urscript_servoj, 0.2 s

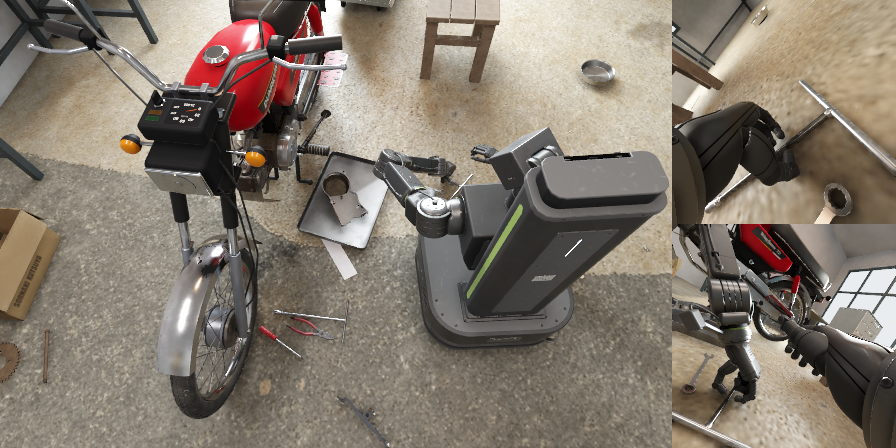R joints 28 46 -58 101 -63 10 121, 493 -55 136, 25 60 -76, 57 54 62, 0, tips 54 81 67, 20 68 88, 4 71 93, -11 66 89, -27 58 77. L joints 70 23 -119 81 34 -23 58, 513 33 4, 0 0 -100, -72 69 0, 10, tips 14 -23 90, 14 -55 92, 5 -36 63, -9 -34 55, -18 -33 50. Torso joints 15. Base. Camera -512 425 1551, 47 5 -88, -3 -100 -7
servoj([0.4907, 0.7982, -1.0194, 1.7568, -1.0917, 0.1722, 2.1058]) # right
rq_move(255) # right
set_thumb([0.054, 0.081, 0.067]) # right
set_index([0.020, 0.068, 0.088]) # right
set_middle([0.004, 0.071, 0.093]) # right
set_ring([-0.011, 0.066, 0.089]) # right
set_little([-0.027, 0.058, 0.077]) # right
servoj([1.2296, 0.4083, -2.0690, 1.4197, 0.5917, -0.4046, 1.0046]) # left
rq_move(223) # left
set_thumb([0.014, -0.023, 0.090]) # left
set_index([0.014, -0.055, 0.092]) # left
set_middle([0.005, -0.036, 0.063]) # left
set_ring([-0.009, -0.034, 0.055]) # left
set_little([-0.018, -0.033, 0.050]) # left
set_torso([0.015])
set_base([0.000, 0.000, 0.0000])

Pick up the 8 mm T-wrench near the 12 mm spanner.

set_thumb([0.054, 0.080, 0.067]) # right
set_index([0.020, 0.067, 0.088]) # right
set_little([-0.027, 0.059, 0.077]) # right
servoj([1.2147, 0.4005, -2.0648, 1.4017, 0.5834, -0.3991, 1.0047]) # left
rq_move(222) # left
set_ring([-0.009, -0.034, 0.056]) # left
set_little([-0.018, -0.033, 0.049]) # left
set_base([0.000, 0.000, -0.0001])
